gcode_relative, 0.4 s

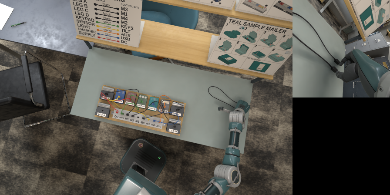R 746 -295 912, 8 -34 -94, 100 7 6, 11, tips 15 28 124, 16 65 125, 6 43 74, -10 40 66, -21 39 60. Base. Camera 304 144 2155, 13 10 -99, 54 -84 -1

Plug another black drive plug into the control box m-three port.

G91 G1 X2.4 Y-6.7 Z-31.3 A0.0 B0.0 C0.0 S10.6
